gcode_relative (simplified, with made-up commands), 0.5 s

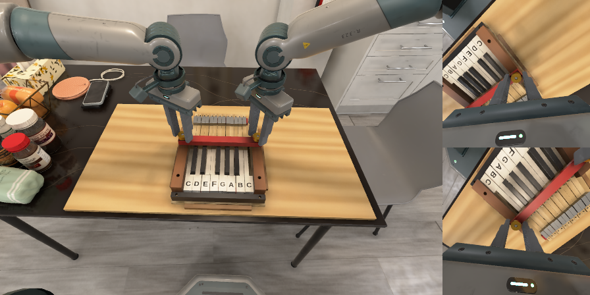R 545 -88 105, 0 0 -100, 81 58 0, 36. L 544 131 105, 1 0 -100, 49 87 0, 36. Base. Head 2 51. Camera 131 3 565, 62 2 -78, 4 -100 0

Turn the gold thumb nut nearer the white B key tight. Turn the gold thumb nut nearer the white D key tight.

T1 G91 G1 X-0.4 Y0.4 Z0.5 A0.0 B-0.1 C54.9 S35.9
T2 G91 G1 X0.1 Y-0.2 Z-0.1 A0.1 B0.1 C55.0 S36.0
